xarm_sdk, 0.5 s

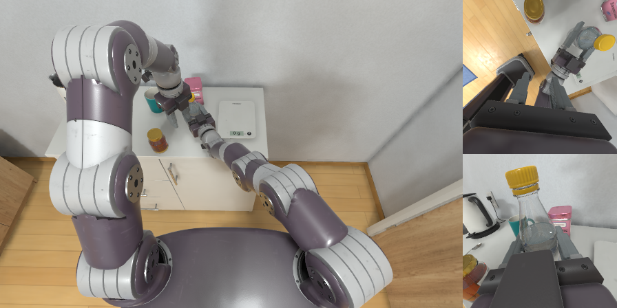R 675 177 120, 86 51 -4, 51 -86 0, 62. L 506 176 270, 0 0 -100, 76 -65 0, 42. Camera 14 3 864, 52 1 -85, 2 -100 0
right.set_servo_cartesian([675.2, 176.7, 120.4, 174.5, -87.4, 36.2])
right.set_gripper_position(558)
left.set_servo_cartesian([506.1, 176.2, 269.6, 179.7, 0.1, 49.5])
left.set_gripper_position(382)

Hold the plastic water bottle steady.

right.set_servo_cartesian([679.6, 175.9, 111.0, 174.3, -87.4, 36.4])
right.set_gripper_position(649)
left.set_servo_cartesian([505.3, 175.9, 270.0, 179.8, 0.2, 49.5])
